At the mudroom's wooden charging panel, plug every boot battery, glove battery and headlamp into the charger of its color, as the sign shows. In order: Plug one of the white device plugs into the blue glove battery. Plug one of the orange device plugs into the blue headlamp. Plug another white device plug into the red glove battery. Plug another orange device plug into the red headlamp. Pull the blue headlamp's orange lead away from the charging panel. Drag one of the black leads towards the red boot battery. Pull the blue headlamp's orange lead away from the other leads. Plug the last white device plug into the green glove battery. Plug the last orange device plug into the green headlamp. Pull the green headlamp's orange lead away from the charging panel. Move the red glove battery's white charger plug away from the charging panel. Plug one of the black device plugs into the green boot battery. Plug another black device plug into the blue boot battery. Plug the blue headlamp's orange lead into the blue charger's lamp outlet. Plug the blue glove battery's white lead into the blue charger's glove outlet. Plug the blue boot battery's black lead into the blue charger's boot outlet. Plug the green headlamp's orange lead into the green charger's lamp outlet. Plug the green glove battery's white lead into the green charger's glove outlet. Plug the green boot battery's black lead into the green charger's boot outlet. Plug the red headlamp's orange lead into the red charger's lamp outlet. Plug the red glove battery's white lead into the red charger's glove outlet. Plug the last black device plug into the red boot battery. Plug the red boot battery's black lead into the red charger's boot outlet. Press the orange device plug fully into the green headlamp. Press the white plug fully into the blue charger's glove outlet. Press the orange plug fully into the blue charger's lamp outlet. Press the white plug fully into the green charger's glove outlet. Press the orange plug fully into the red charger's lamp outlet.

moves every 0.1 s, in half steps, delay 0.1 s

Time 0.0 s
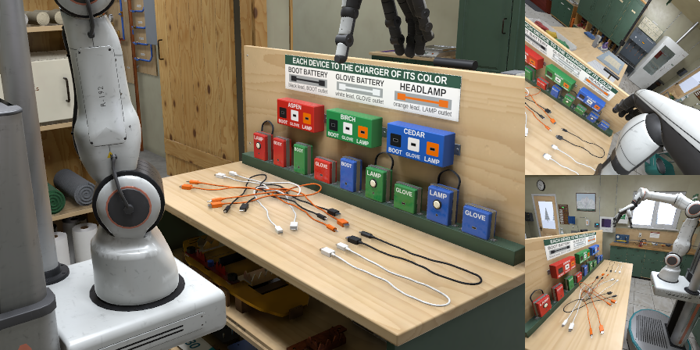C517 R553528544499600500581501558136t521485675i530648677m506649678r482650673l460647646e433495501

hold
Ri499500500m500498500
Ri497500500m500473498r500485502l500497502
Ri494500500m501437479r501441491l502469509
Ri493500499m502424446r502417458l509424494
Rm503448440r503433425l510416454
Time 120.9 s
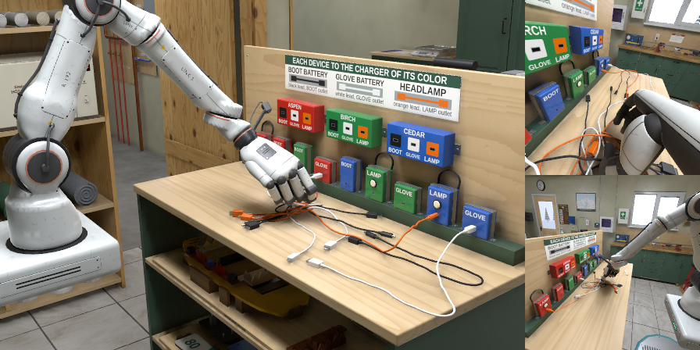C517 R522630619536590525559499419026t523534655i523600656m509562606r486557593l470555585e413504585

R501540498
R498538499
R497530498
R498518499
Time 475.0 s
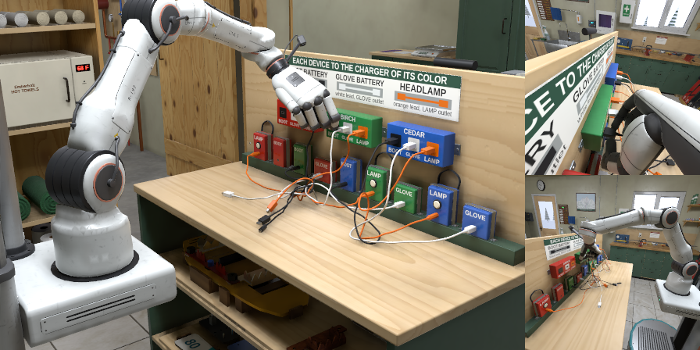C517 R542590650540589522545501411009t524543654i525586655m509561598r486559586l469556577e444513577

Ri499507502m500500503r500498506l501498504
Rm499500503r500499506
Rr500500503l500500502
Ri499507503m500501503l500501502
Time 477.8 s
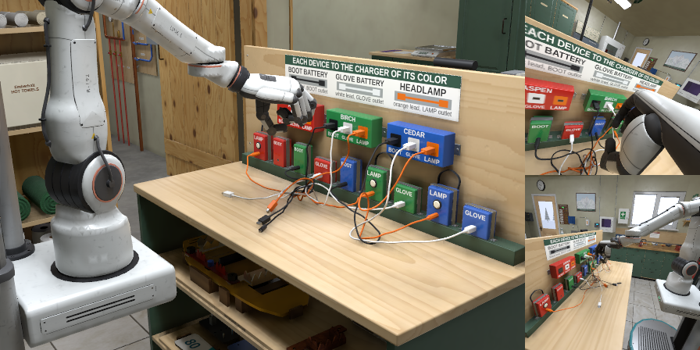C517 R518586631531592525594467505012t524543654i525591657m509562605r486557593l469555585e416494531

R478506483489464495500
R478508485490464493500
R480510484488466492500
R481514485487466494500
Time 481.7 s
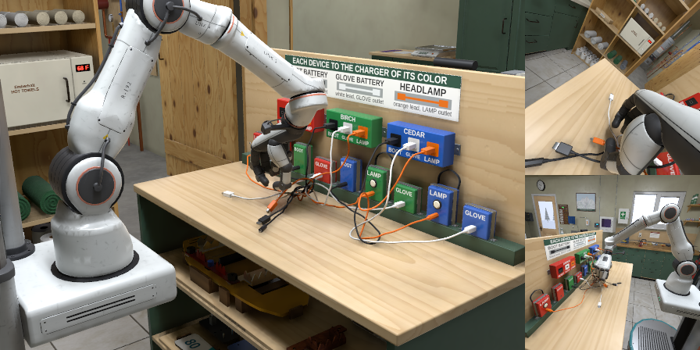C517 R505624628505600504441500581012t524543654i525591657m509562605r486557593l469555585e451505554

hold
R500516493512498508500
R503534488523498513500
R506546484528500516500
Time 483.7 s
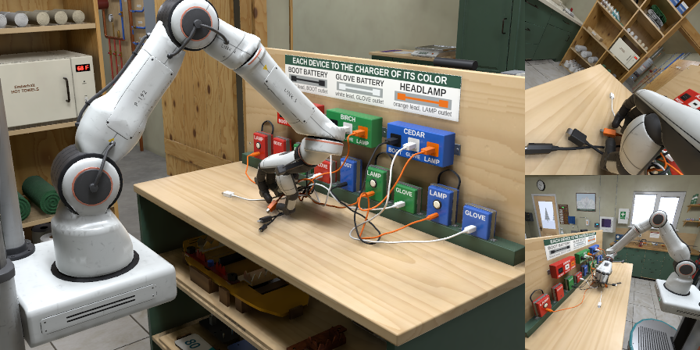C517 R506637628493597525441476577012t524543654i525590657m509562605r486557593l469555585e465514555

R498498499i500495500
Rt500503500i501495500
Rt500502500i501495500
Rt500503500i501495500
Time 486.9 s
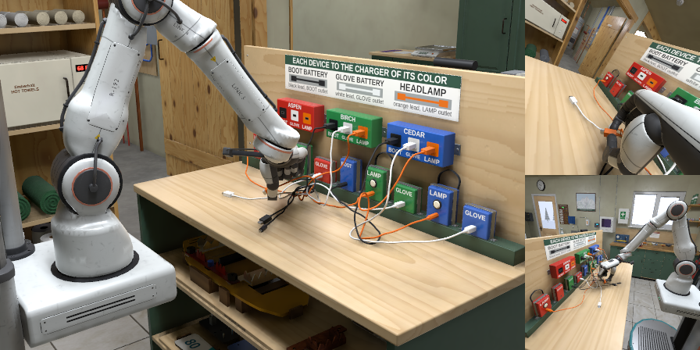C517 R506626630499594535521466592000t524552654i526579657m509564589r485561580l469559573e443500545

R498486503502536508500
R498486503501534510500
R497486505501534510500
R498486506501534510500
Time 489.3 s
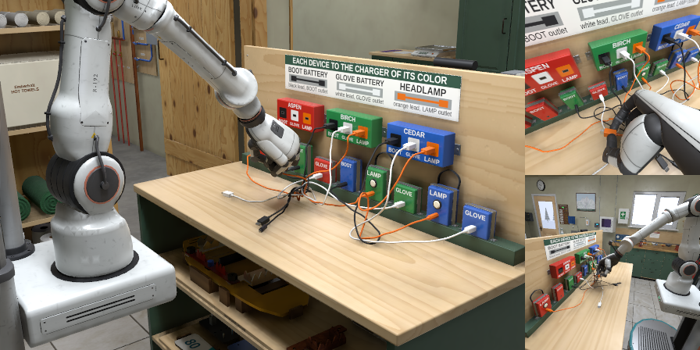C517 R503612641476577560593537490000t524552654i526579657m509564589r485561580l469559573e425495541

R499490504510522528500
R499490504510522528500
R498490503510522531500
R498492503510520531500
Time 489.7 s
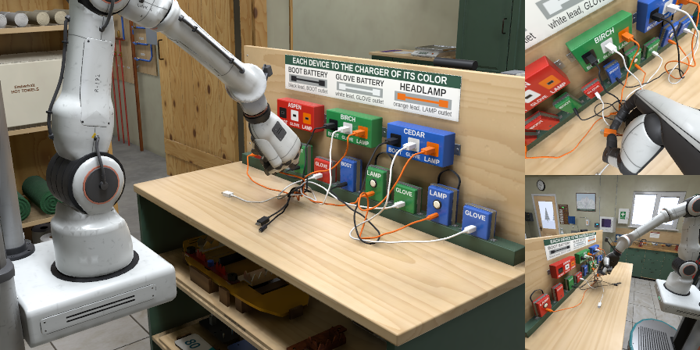C517 R503609642471566570579557479000t524552654i526579657m509564589r485561580l469559573e427496542

R499492504511520529500
R499492504511520529500
R499490504512518532500
R498490503512518532500
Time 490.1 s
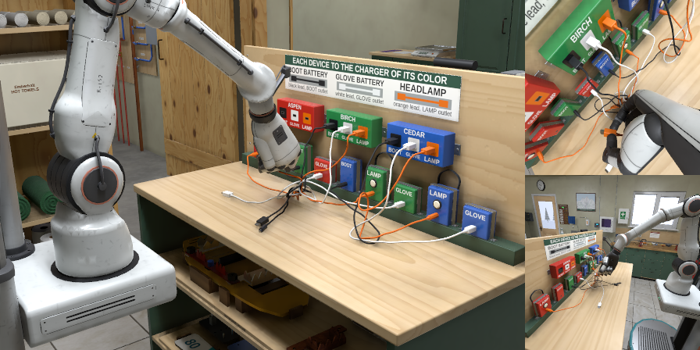C517 R503607645469552579560576474000t524552654i526579657m509564589r485561580l469559573e430496543

R498492503513518531500
R498492503513518531500
R498492503515518532500
R497492505515516532500
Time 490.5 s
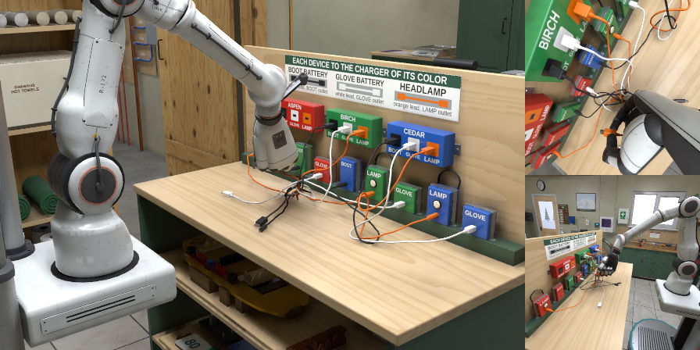C517 R502605646470537588537590475000t524552654i526579657m509564589r485561580l469559573e433497544

R498492503515516532500
R499490504515516532500
R498490503515516532500
R497492505515514532500
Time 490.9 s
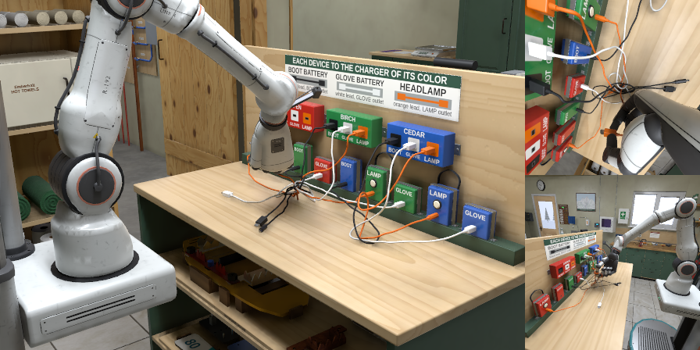C517 R502602648476520595511598482000t524552654i526579657m509564589r485561580l469559573e437498545

R497492505515514532500
R498492503516514530500
R499494502510508517500
hold
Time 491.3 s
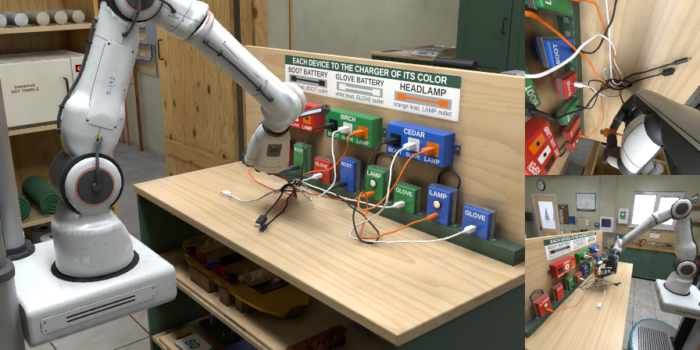C517 R503600649482506598491599492000t524552654i526579657m509564589r485561580l469559573e441500546

R497498498502500501500
R497498498
hold
R501496503
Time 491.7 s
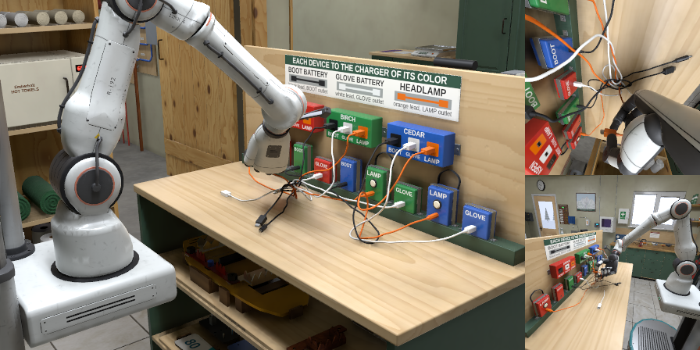C517 R503600649482506598490599492000t524552654i526579657m509564589r485561580l469559573e441500546

R509484516
R520470531499500502500
R529458543494504506500
R532456548487506508500
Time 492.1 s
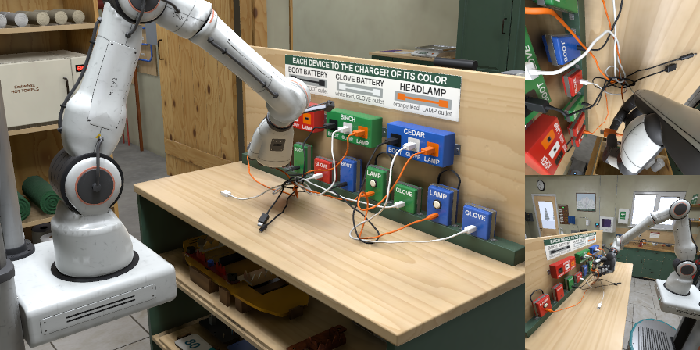C517 R507595655483508598489599490000t524552654i526579657m509564589r485561580l469559573e442500548

R529462546
R528474541
R522482532502502501500
R513488521
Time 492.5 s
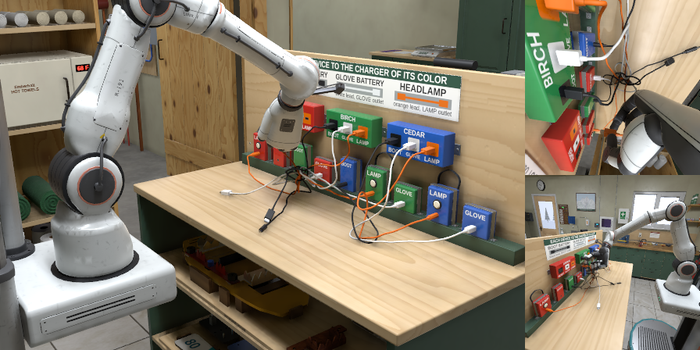C517 R513589664484512598486598486000t524552654i526579657m509564589r485561580l469559573e446503552

R503492509
R501494503
hold
hold
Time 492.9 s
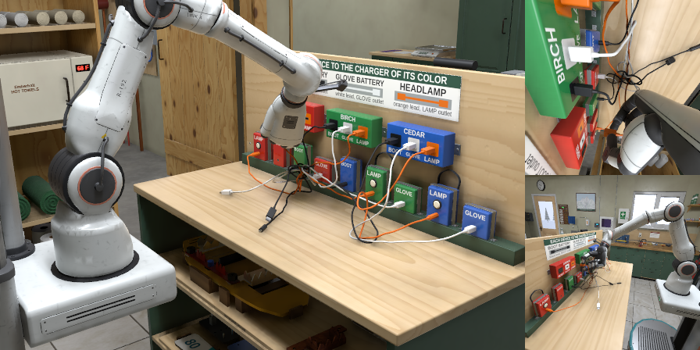C517 R514589666484511598486598486000t524552654i526579657m509564589r485561580l469559573e447503553

hold
R518498512501502498500
R536496525503506499500
R528498519
R508498506
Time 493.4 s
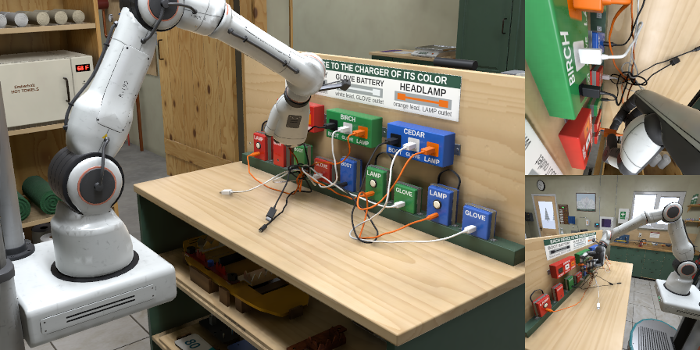C517 R519589669487511599486598488000t524552654i526579657m509564589r485561580l469559573e450505555

hold
hold
hold
R508498506
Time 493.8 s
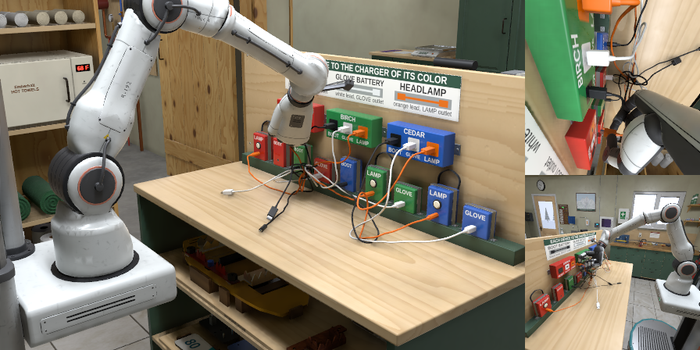C517 R519588670487510599486598488000t524552654i526579657m509564589r485561580l469559573e450505555

R515498513
R515498513498500499500
R508498506
R503496502
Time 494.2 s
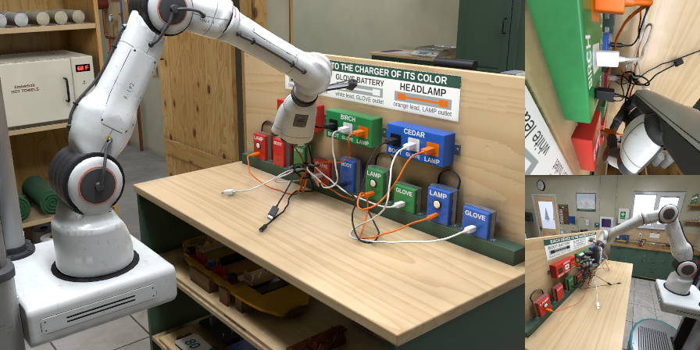C517 R522589672487511598486598487000t524552654i526579657m509564589r485561580l469559573e452507557

hold
hold
hold
R501498498
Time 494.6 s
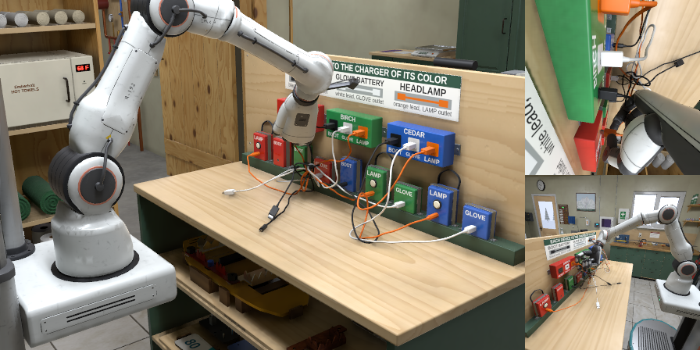C517 R523589672487511598486598487000t524552654i526579657m509564589r485561580l469559573e453507557

R504498501
R504498501
R503498502
R505498503
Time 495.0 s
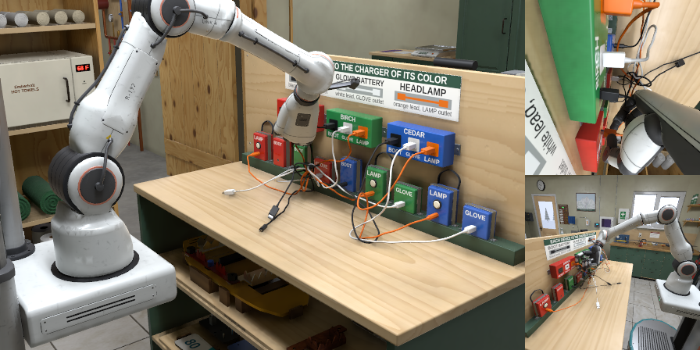C517 R524589673487511598486598487000t524552654i526579657m509564589r485561580l469559573e453508558

R505498503
R503498502
R503498502
hold
hold
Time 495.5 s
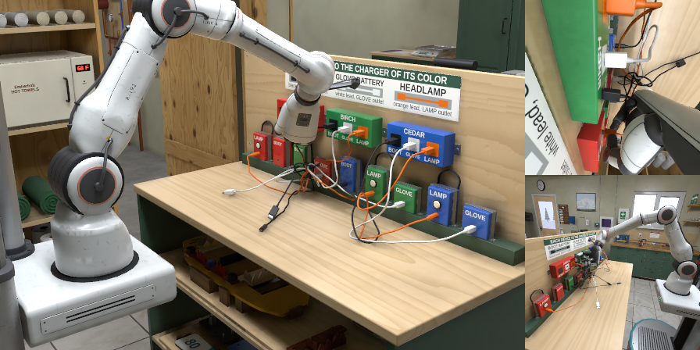C517 R524589673487511599486598487000t524552654i526579657m509564589r485561580l469559573e454508558

R503498502503500499500t505527485i506472481
R505498503t505529483i506470479
R507498504t506530482i507469478
R508498506
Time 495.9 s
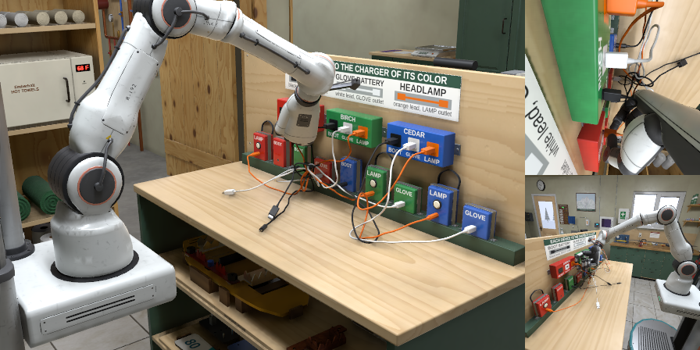C517 R525589673487510599487598488000t522552654i526579658m509564589r485561580l469559573e454508558

hold
R504496505501500498500
hold
hold
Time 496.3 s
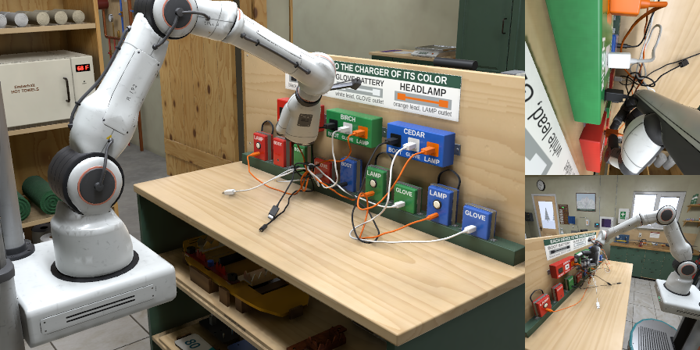C517 R525589674488510599487598488000t522552654i526579658m509564589r485561580l469559573e454508559

hold
R503496502
hold
hold
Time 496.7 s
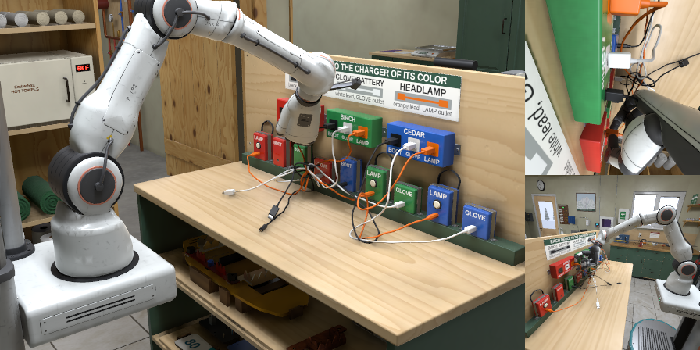C517 R525589674488510599487598488000t521553654i526579658m509564589r485561580l469559573e454508559

R505496503
R507496504
R508496506
R509496508
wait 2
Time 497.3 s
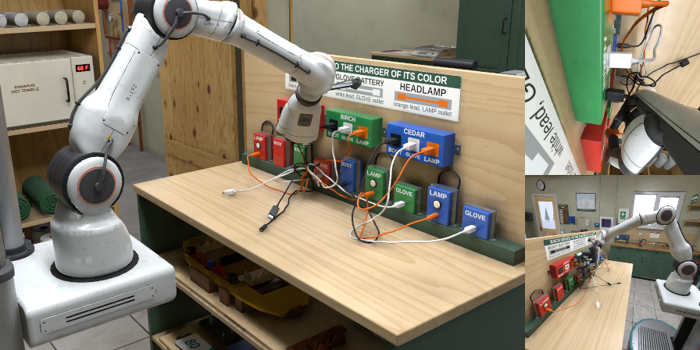C517 R525589674488510599487598488000t521553653i526579658m509564590r485561580l469559573e454509559

R512496508
R514496512
R514498512
R513498509
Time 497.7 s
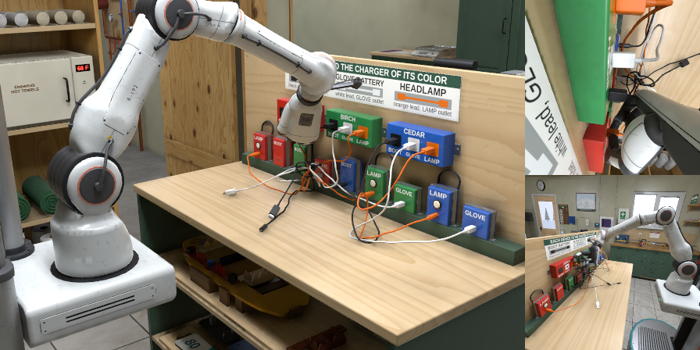C517 R526589675489511599487598488000t521553653i526579658m509564590r485561580l469559573e455509559

hold
R513498509
hold
hold
R506498502
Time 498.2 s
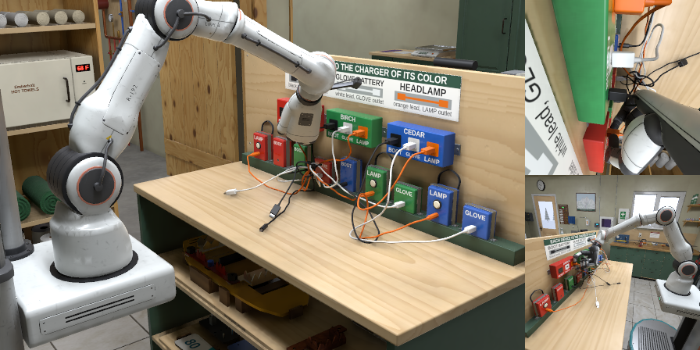C517 R526589675489511599487598488000t521553653i526580658m509564590r485561580l469559573e455509559

R501498496t508529484
R499498494t506521489i505477484m500500503r500499502l501499502
Rt504506497i501494494m500499508r501495505l502496504
Rt503494501i499507498m500496512r500497511l501497510
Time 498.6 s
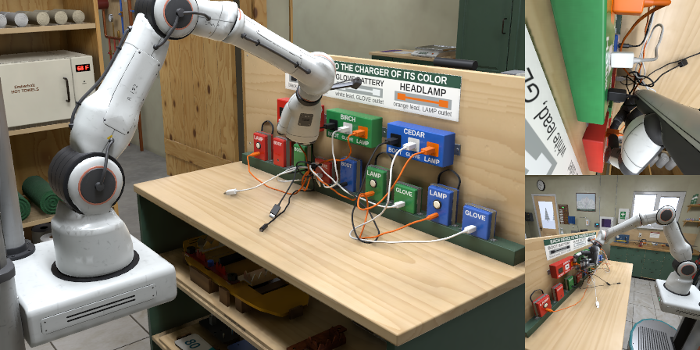C517 R526589675489510599487598488000t522553653i526580657m509563593r486559582l469557575e454509559

Rt503492501i499509499m500499508r500499510
Rt502491502i499508500m499500506r500500507
Rt500496501i499504501m499501506r500500503l501500503
R501500498t500500501i500499500m499501507r500500502
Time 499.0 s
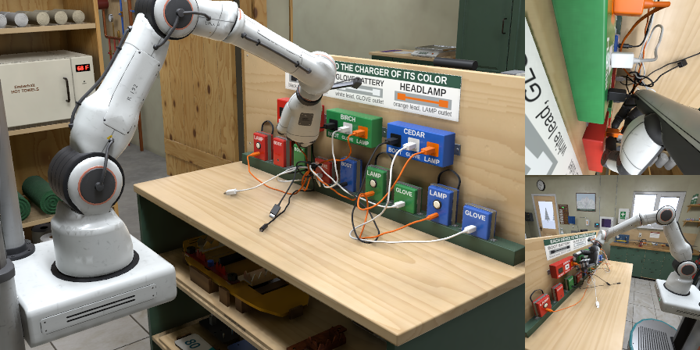C517 R526588675488510599487598488009t525544655i525589657m509561603r486557593l470555584e454509559

Rt500501500i500498500m500502507
hold
hold
hold
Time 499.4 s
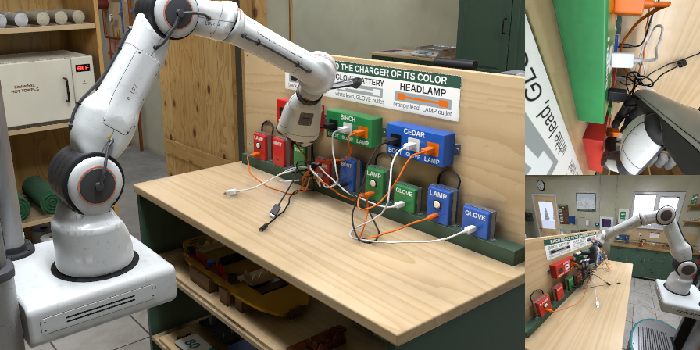C517 R526588675488510599487598488008t524545655i525588657m509562609r486557594l470555585e454509559

R500500486
R501500474m499501500
R504494462m499501499
R505488457
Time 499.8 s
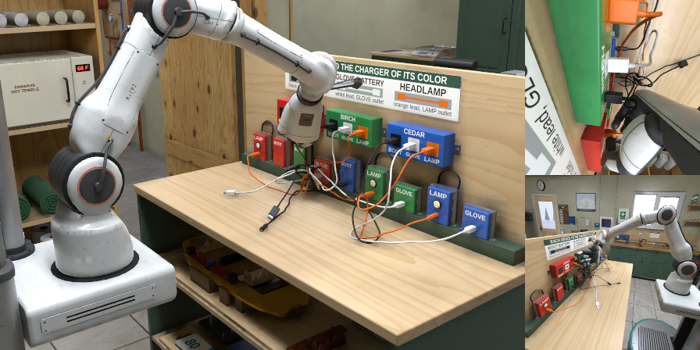C517 R527588670488510599487598488008t524545655i525588657m508562608r486557594l470555585e454508557

R497472462m500500498
R488458468
R474458470
R462462467t500497500i500503500m500499499
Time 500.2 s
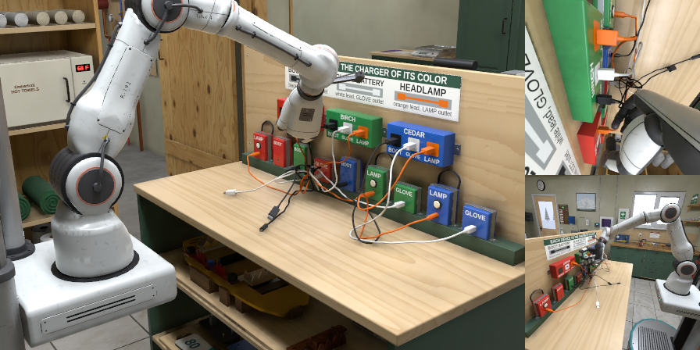C517 R524581663488510599487598488008t524545655i525587657m508562606r486557594l470555585e449504552

R448474463
R443486464498498496500i499503500
R453496473491494484500
R466500479485490476500
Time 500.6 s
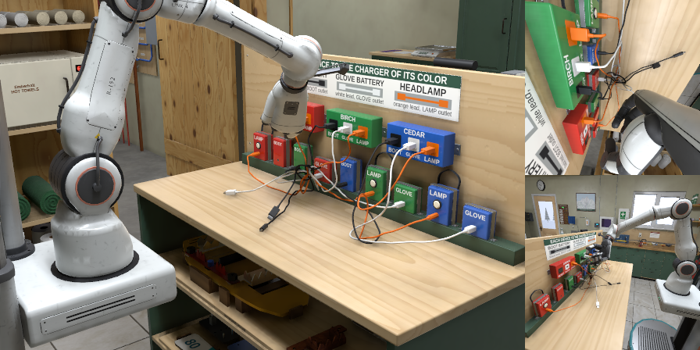C517 R514578656487513598492599486012t524543655i524591657m509562606r486557594l470555585e438498545

R472502484481488471500
R474502485482488469500
R472502484482488469500
R473502482484488470500
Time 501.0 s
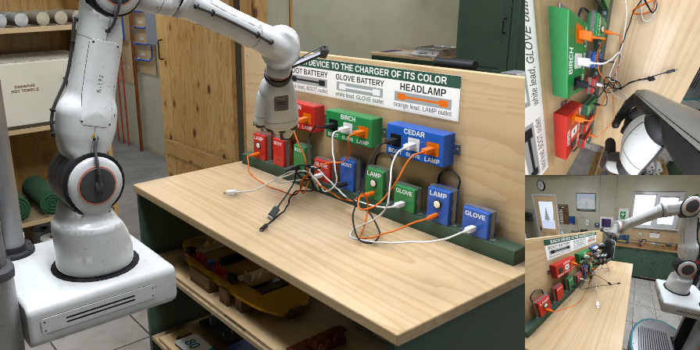C517 R508579652483529594517595474012t524543655i524591657m509562606r486557594l470555585e429496541

R474502485484488470500
R472506484484488470500
R472506484485486468500
R472506484487486469500
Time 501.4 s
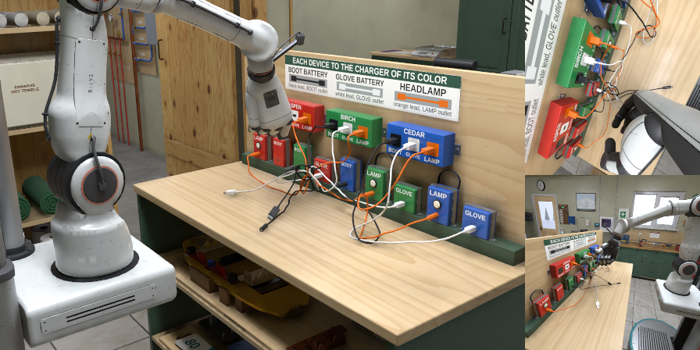C517 R502582649483544588541585466012t524543655i524591657m509562606r486557594l470555585e421495536

R474506485489486471500
R472506484489484471500
R473506482489484471500
R472506484491482470500
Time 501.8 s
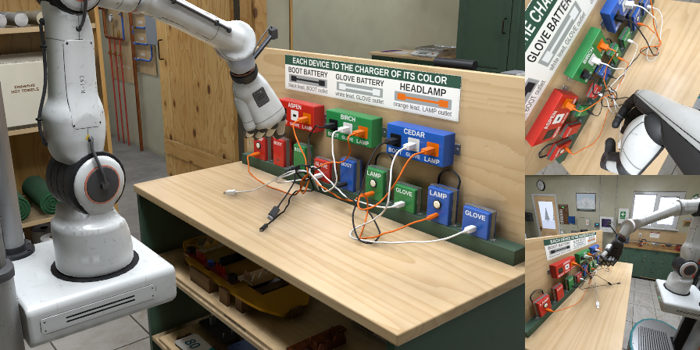C517 R496584645484555582563570466012t524543655i524591657m509562606r486557594l470555585e415494530

R472506484491482470500
R473506482493482471500
R472508484493480471500
R472510484493480471500
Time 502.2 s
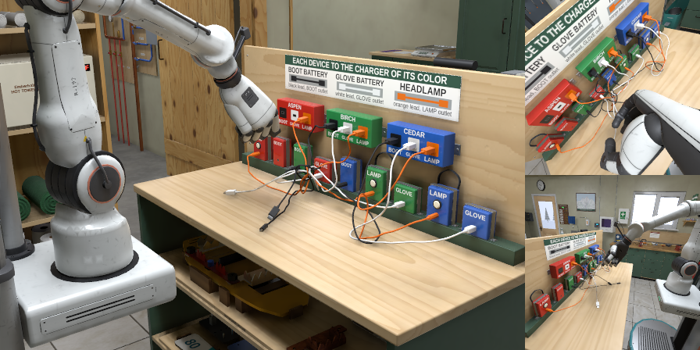C517 R490586642485563576582551473012t524543655i524591657m509562606r486557594l470555585e409495523

R472510484495480472500
R472512484495478472500
R475516488493476474500
R474518492495476475500
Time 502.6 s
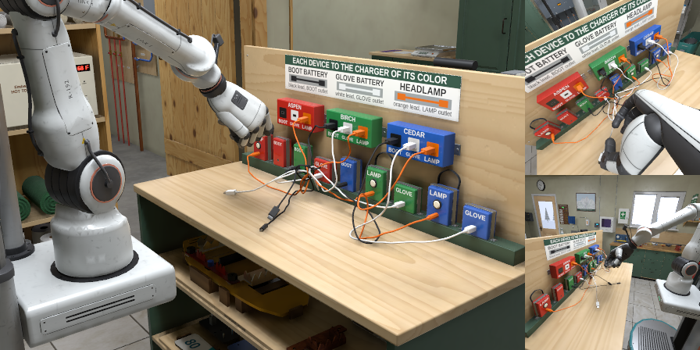C517 R485589638487569571594532486012t524543655i524591657m509562606r486557594l470555585e405496517

R476522496494474477500
R477526499494474477500
R481530504493474478500
R483532508495472479500
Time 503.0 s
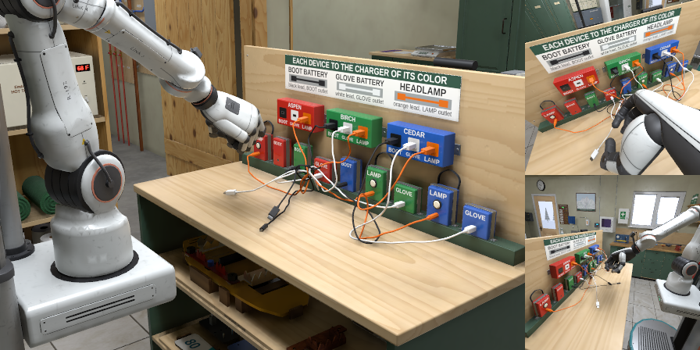C517 R480595638486575564599514505012t524543655i524591657m509562606r486557594l470555585e405496515

R487532513493470481500
R488534514492470483500
R490536515494470484500
R490536515493468486500
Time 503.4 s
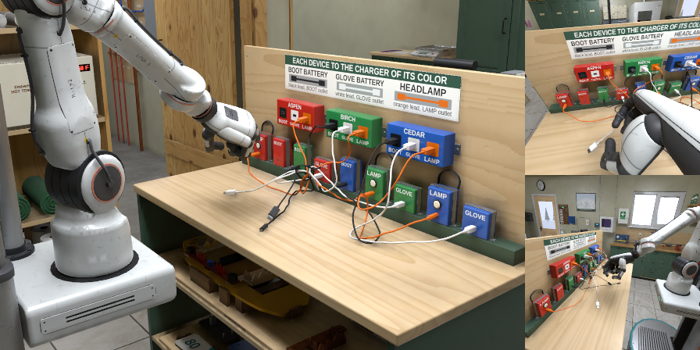C517 R476603641482581556596502528012t524543655i524591657m509562606r486557594l470555585e409495521

R493536517495468487500
R494534520495466489500
R498536521493466493500
R503536524493466493500
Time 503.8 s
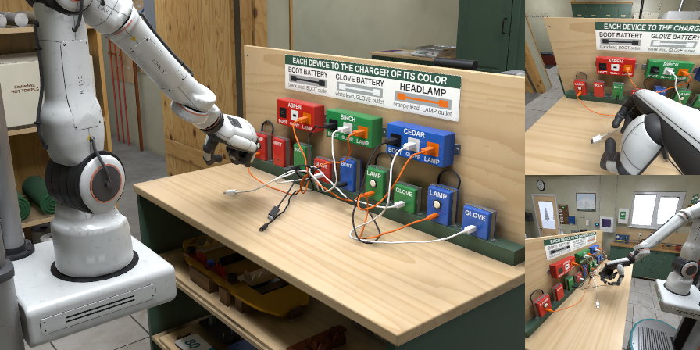C517 R474612645476585546586496552012t524543655i524591657m509562606r486557594l470555585e416494531

R508532527494466494500
R513530528496466495500
R518528527496466495500
R520526528496464495500
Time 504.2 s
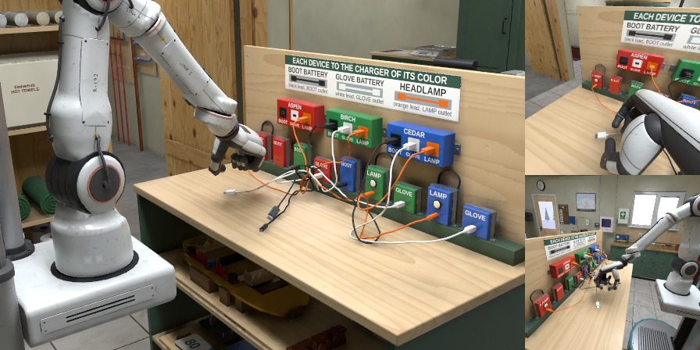C517 R476619651469589535569496573012t524543655i524591657m509561606r486557594l470555585e427496544

R521520529496466495500
R524518528496466495500
R525518527497466493500
R524518526497464493500
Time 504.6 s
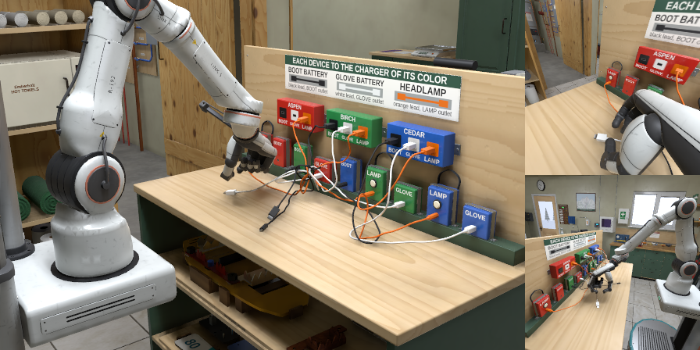C517 R481625656465591522546497589012t524543655i524591657m509561606r486557594l470555585e438501555

R521516526494466494500
R519514522494470494500
R511508512498482496500
R503500502501494498500
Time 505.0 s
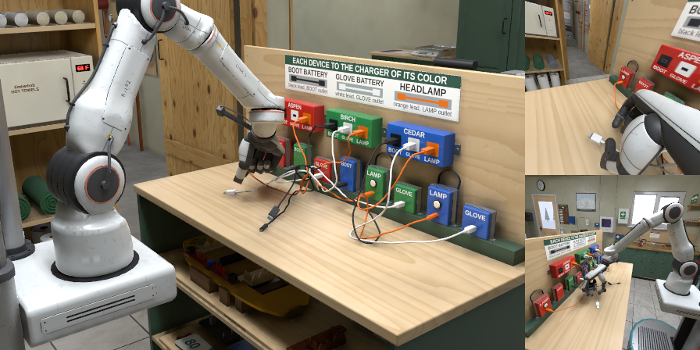C517 R485628661464593510526499597012t524543655i524591657m509561606r486557594l470555585e446506563

hold
hold
hold
R488504499501506503500
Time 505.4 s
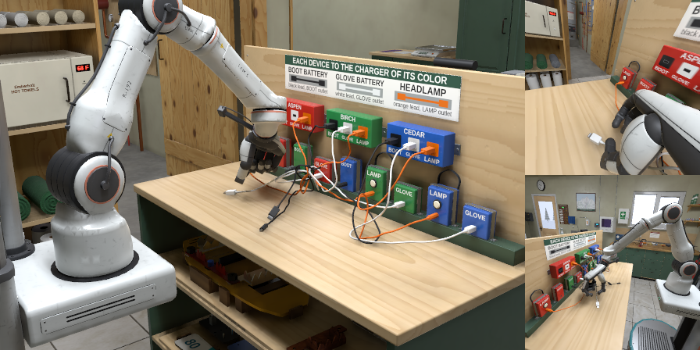C517 R485628661465593511525498597012t524543655i524591657m509561606r486557594l470555585e446506562

R474508499503512507500
R467516499504518508500
R469522499504520508500
R479530498503514507500
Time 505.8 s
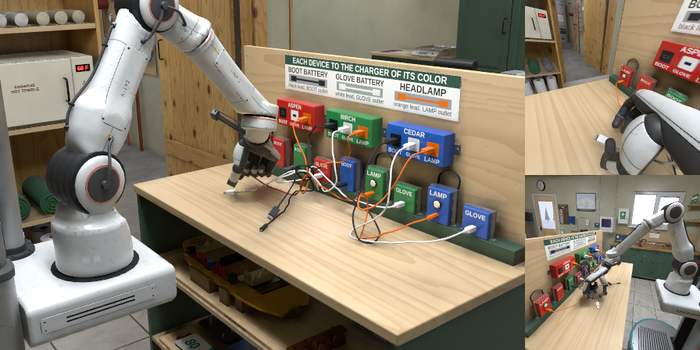C517 R478632661461591517537498593012t524543655i524591657m509561606r486557594l470555585e444505562

R492532497501510506500
R499530497
R499526497502502501500
R499522497
